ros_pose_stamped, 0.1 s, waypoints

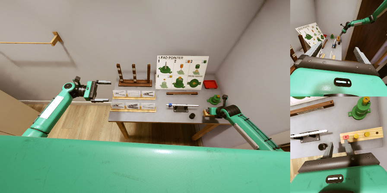R 534 -445 125, 49 2 -87, 4 -100 0, 38. L 521 247 329, 8 -99 -7, -100 -8 -6, 110. Base. Camera 124 3 911, 54 3 -84, 6 -100 0
right_pose: {position: {x: 0.5340, y: -0.4453, z: 0.1247}, orientation: {x: -0.968, y: -0.020, z: -0.252, w: 0.003}}
right_gripper: {position: 0.0379}
left_pose: {position: {x: 0.5211, y: 0.2467, z: 0.3292}, orientation: {x: 0.525, y: -0.510, z: 0.515, w: 0.447}}
left_gripper: {position: 0.1100}
base: {forward: 0.0000, left: 0.0000, turn_left: 0.000}

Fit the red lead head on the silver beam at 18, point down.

right_pose: {position: {x: 0.5345, y: -0.4747, z: 0.1146}, orientation: {x: -0.967, y: -0.014, z: -0.253, w: -0.019}}
left_pose: {position: {x: 0.5212, y: 0.2468, z: 0.3291}, orientation: {x: 0.524, y: -0.510, z: 0.515, w: 0.447}}
base: {forward: 0.0002, left: 0.0004, turn_left: 0.000}
